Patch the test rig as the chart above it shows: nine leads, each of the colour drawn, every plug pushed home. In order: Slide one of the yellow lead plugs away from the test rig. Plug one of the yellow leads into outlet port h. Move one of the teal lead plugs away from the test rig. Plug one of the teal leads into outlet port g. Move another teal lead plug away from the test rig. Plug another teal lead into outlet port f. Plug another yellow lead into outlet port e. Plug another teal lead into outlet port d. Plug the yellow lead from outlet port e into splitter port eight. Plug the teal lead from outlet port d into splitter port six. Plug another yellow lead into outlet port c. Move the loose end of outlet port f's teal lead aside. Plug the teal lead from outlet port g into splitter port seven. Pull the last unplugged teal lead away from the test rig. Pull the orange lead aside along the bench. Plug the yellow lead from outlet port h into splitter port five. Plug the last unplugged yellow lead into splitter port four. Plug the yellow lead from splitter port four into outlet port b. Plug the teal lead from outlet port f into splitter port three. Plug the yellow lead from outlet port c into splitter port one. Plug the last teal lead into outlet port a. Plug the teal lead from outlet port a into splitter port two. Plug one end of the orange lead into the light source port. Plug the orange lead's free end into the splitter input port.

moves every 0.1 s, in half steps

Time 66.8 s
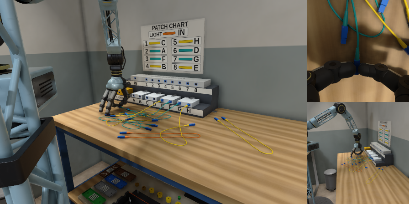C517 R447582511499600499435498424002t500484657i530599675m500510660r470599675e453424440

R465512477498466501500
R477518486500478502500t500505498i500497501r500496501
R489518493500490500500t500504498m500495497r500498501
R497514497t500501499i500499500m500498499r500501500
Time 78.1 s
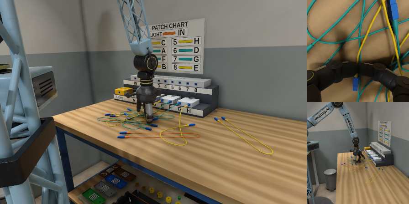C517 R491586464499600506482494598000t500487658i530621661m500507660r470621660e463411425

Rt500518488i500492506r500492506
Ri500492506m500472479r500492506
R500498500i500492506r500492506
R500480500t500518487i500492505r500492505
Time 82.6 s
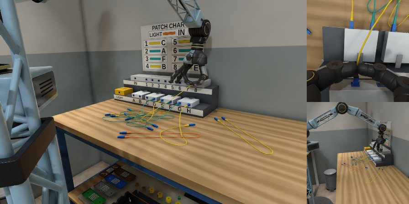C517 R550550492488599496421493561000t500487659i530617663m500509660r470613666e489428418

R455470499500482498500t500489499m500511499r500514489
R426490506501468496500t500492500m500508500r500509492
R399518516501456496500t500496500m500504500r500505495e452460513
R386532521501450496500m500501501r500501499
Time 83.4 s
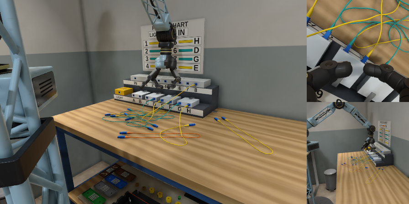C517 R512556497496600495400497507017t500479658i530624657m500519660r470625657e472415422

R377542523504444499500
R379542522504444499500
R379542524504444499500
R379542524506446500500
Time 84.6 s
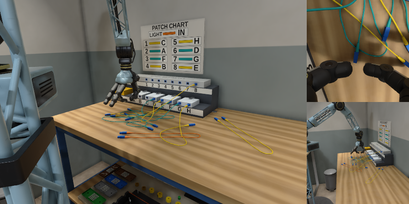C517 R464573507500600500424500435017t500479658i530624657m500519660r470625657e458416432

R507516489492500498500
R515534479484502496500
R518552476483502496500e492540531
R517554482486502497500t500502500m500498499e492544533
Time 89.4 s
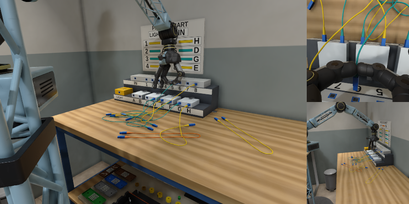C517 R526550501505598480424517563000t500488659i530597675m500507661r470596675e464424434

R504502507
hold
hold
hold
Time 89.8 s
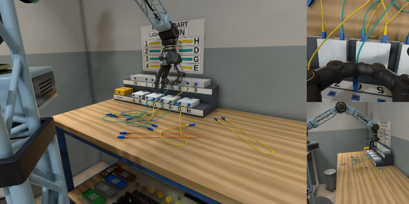C517 R526551502506598481425517563000t500488659i530595676m500507661r470595676e464425435

hold
R498498500
hold
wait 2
R502500507502500500500
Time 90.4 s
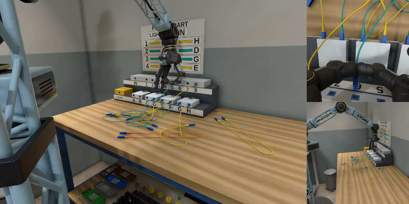C517 R526551502506598481424517563000t500488659i530595676m500507661r470595676e464424434

R507498512504498499500
R509498513
R510500511502500500500
R510500511
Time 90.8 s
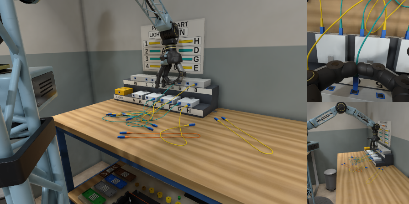C517 R528550505506598483424516563000t500488659i530595676m500507661r470595676e465426435

R510500511
R509500513
R509500513
R509500513
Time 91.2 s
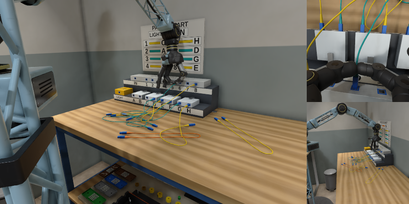C517 R529551506506598483424516563000t500488659i530595676m500507661r470595676e466428436

R511498513
R513498515500498500500
R516500518500496498500
R514500518
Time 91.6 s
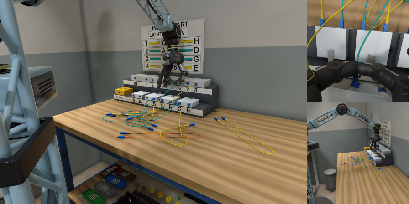C517 R531551507507598483422516560000t500488659i530595676m500507662r470595676e467430436

hold
R509498515500504500500
hold
hold
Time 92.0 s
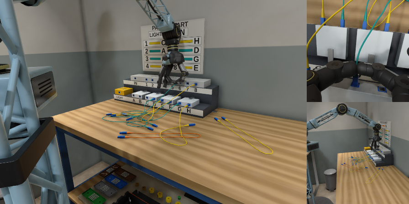C517 R531551507507598483421516560000t500488659i530595676m500507662r470595676e467430436

R504498509m500471477
R501498504500506500500t500516490i500507497m500477483r500505498
R499498504t500506495i500520489m500493493r500517491
R498496501t500503498i500518489m500500498r500520489
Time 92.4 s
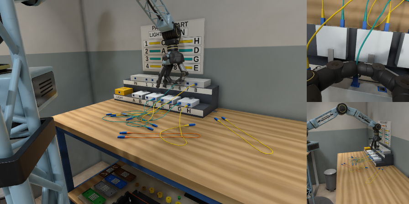C517 R531551507507598483422516560000t500488659i530607670m500507661r470601673e467429436

R492478498500508500500t500498499i500518488m500505499r500518489
R485458494500514500500t500494499i500514489m500509499r500515490
R466444487502538500500t500490499m500513499r500512491
R450448479502564500500t500492500m500509500r500514488
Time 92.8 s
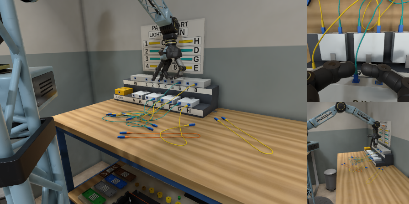C517 R526543506504599484433515573012t500482658i530623658m500517660r470621660e464423434

R438460476502584500500m500504500r500506494
R434468477504590501500t500499500r500503497
R434476477504594501500r500499501
R432480477504594501500
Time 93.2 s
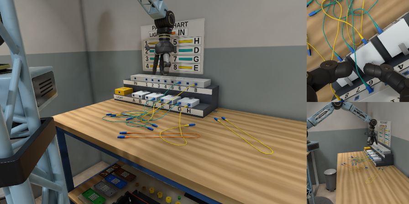C517 R512537501495599488491512599017t500479658i530624657m500519660r470626656e455413431

R431486479502594499500
R429488478502592499500
R429492478502592499500
R430494476501592496500e431460489
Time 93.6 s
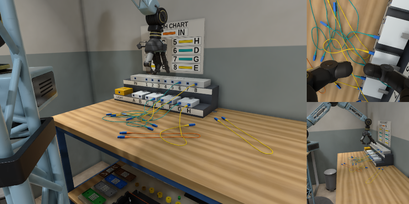C517 R498535497490599495555509583017t500479658i530624657m500519660r470625657e444403427

R432498477501592496500e424464491
R429498478501592496500e424466489
R430500476499594496500
R429502478499594496500
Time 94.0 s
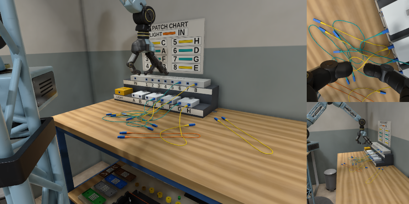C517 R484535492492600502595507531017t500479658i530625657m500519660r470625657e428396425

R429512480497592495500
R431520481497590495500
R431536479497590497500
R431548479497590497500
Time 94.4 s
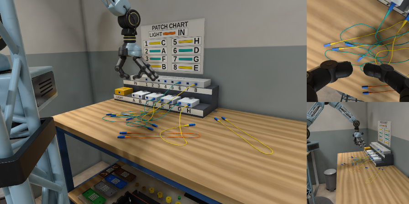C517 R469540488496600504594505466017t500479658i530625657m500519660r470625657e412394425

R433562479495588497500
R434574482495584497500
R439588481497580497500
R443594482496576499500
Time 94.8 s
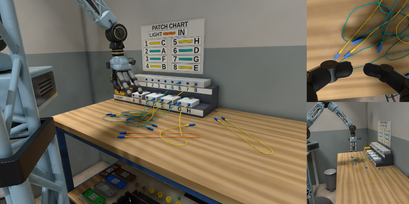C517 R456556484500600502558502419017t500479658i530625657m500519660r470625657e397401431

R449592483496570499500
R456584487498560500500
R466564489498544500500e464548528
R480542491500530500500e475534518
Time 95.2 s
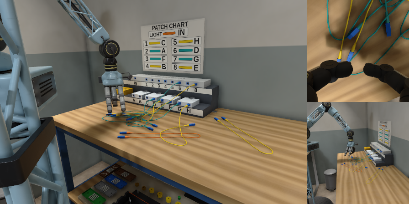C517 R448572482500600500523500403017t500479658i530625657m500519660r470625657e388413439

R488520497500514500500e487516509
hold
R500498500500500500500
hold
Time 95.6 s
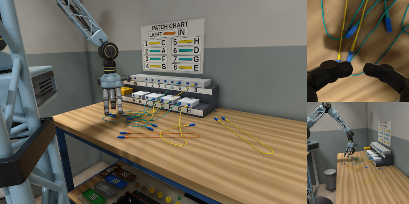C517 R447573482500600500518500402017t500479658i530625657m500519660r470625657e386415440

hold
R513516507496494499500
R523536514494490500500
R527552515492490500500
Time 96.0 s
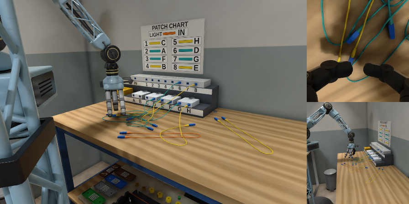C517 R450578484500600497523497403017t500479658i530624657m500519660r470625657e387419443

R523554514494492499500t500502500m500498500
R513546507496494499500t500505500m500495500
R505534503
R502516499t500504500m500495500
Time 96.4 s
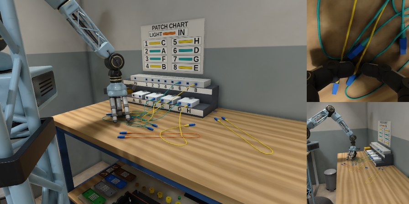C517 R453586485501600494526494404009t500483658i530625657m500515660r470625657e390428449

R500504498t500503500m500495500
Rt500503500m500495500
Rt500504500m500495500
Rt500501500m500495500
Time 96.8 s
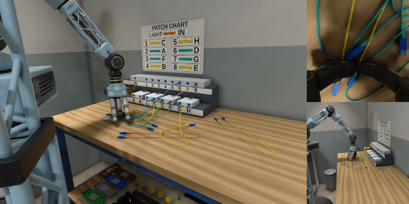C517 R453586485501600494526494404002t500486658i530625657m500511661r470625657e390428449

Rt500503498i500499501m500495497
Rt500503498i500497503m500494497r500498502
Ri500495504r500497503
hold
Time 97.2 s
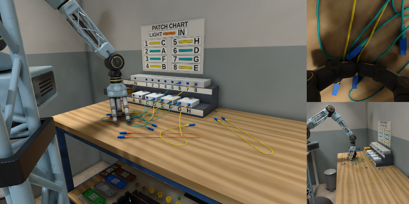C517 R452587485501600494526494404000t500487658i530621660m500508659r470623659e390428449

Rt500503498m500495497r500497502
Rt500504498i500496503r500497502
Ri500496503m500494497r500497502
Rt500505497i500495504m500493496r500494504
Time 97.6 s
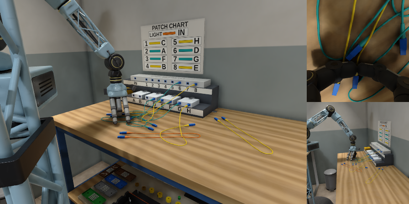C517 R452587485501600494526494404000t500487658i530616663m500508659r470619662e390428449

R500492500500498500500
R500470500500496500500t500506497i500497502m500491495r500495504
R501452502500484498500
R505444505500458498500t500507496i500498502m500490494r500497502
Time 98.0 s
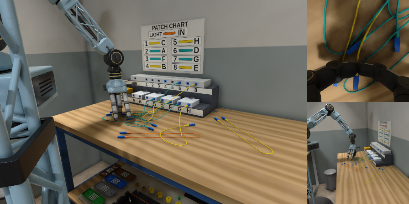C517 R453580485502600495534495406000t500487657i530613666m500508660r470614666e389424447

R506452508500432498500
R508468508500416498500t500507496i500497502m500488493r500497502
R510480509500408498500t500508496i500499500m500487493
R510486509500404498500
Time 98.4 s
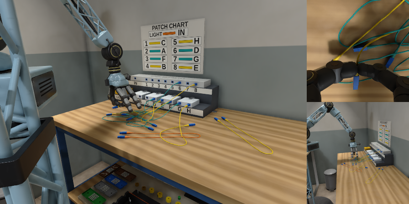C517 R455574487506600498582494442000t500488658i530611668m500508660r470611668e395415442

R510486509500404498500t500509495i500498501m500486491r500498502
R509486506502404499500
R510486509504404499500t500510494i500496503m500484490r500497502
R512488509504406499500
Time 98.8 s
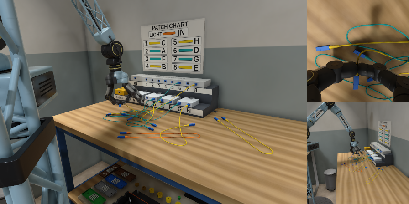C517 R457571488507600505599492508000t500488658i530609669m500508660r470608670e408407437

R516490512504406501500i500497502m500483489r500499500
R514492512504404501500t500511493i500497502m500482488r500498501
R517494513503404503500
R517494515503406503500t500512492i500497501m500481487r500497502
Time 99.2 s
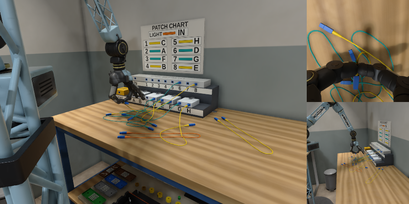C517 R460570491502599510572492569000t500488658i530606671m500508660r470606671e426403432

R519496515503406503500
R519498515503404505500t500513492i500498501m500480486r500497502e594508478
R521500515503404505500e594516480
R520502517501406504500t500513491i500498501m500478485r500497501e593522482
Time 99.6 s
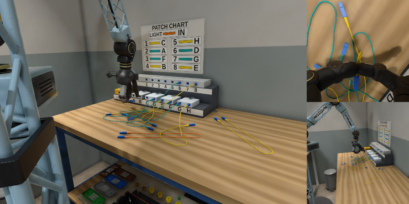C517 R464569494494599510512491599000t500488658i530603672m500508660r470603672e445404428

R522502518501406504500e589528483
R524500520501406504500t500514490i500497502m500477483r500498501
R523500522501408504500i500498501m500476483r500498501
R525500523501418504500t500515490i500497502m500476482r500497501
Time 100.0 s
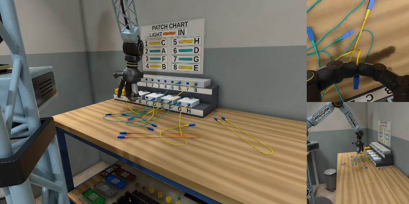C517 R468569498487599503448490585000t500488658i530600674m500508660r470600674e461410425

R530504528499432504500
R540508539499450504500t500516489i500497501m500475481r500498501
R544514546500468502500
R539516541500484500500i500498501m500473480r500498501
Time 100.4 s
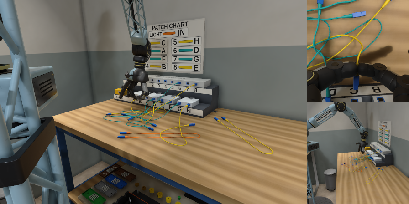C517 R476571506485599498424490564000t500488658i530597675m500508660r470598675e470420427

R525514531
Ri500498501r500497501
R503502505
hold
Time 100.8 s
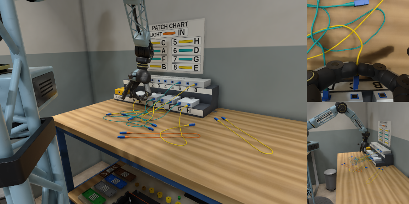C517 R479572509485599498423490563000t500488658i530595676m500508660r470595676e472424430

hold
hold
hold
hold
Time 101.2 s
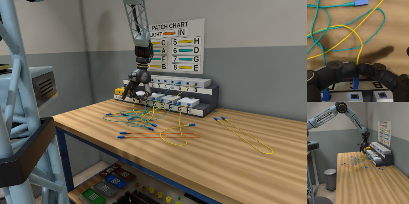C517 R479573509485599498423490563000t500488658i530595676m500508660r470595676e472424429

hold
hold
hold
hold
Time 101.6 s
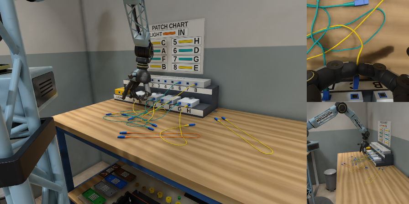C517 R479573509485599498423490563000t500488658i530595676m500508660r470595676e472424429

hold
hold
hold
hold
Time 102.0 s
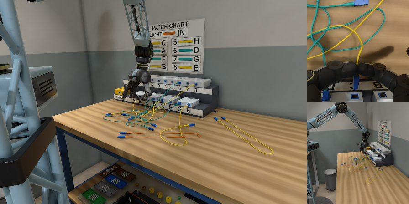C517 R479573509485599498423490563000t500488658i530595676m500508660r470595676e472424429

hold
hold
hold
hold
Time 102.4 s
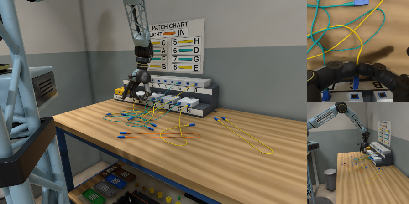C517 R479573509485599498423490563000t500488658i530595676m500508660r470595676e472424429

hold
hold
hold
R507500506502498500500
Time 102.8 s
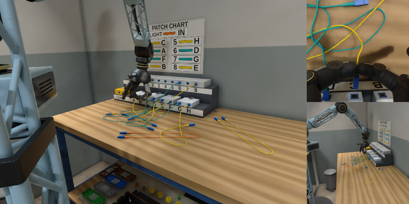C517 R479573509485599498423490563000t500488658i530595676m500508660r470595676e472424429

R512502511503496503500
R513502514
R512502511
R510500511502500500500
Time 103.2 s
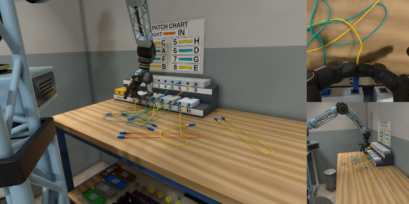C517 R481573512484599499422488562000t500488658i530595676m500508660r470595676e474426430

R510500511
R509498513
R507498512
R509500513500498498500
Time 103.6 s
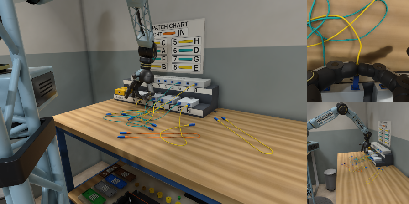C517 R483573513484599499422488562000t500488658i530595676m500508660r470595676e475428430

R513500515500496498500
R514500518500494500500
R516498520502492500500
hold
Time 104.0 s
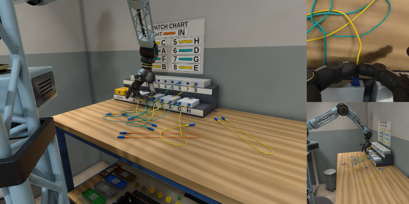C517 R484573515484599499420487558000t500488658i530595676m500508661r470595676e475430431

hold
hold
hold
hold
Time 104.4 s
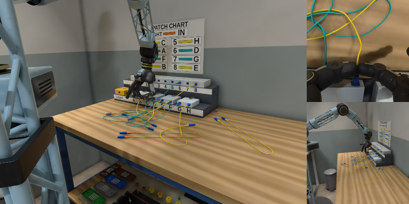C517 R484573515484599499420487558000t500488658i530595676m500508661r470595676e475430431

hold
hold
hold
hold
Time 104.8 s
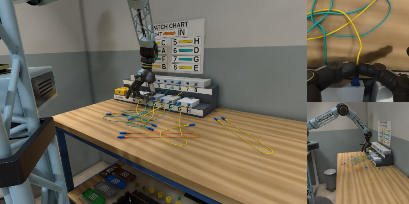C517 R484573515484599499420487558000t500488658i530595676m500508661r470595676e475430431

hold
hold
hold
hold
